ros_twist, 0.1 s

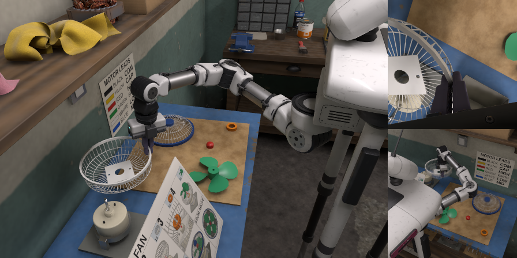R 720 160 210, 5 7 -100, -64 -76 -9, 4. Base. Camera 284 803 850, 31 -74 -59, -93 -36 -3

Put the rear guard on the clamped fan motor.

twist: {linear: {x: 0.048, y: 0.074, z: 0.050}, angular: {x: -0.02, y: -0.02, z: 0.66}}
gripper: {position: 0.000}
cmd_vel: {linear: {x: 0.000, y: 0.000}, angular: {z: 0.00}}
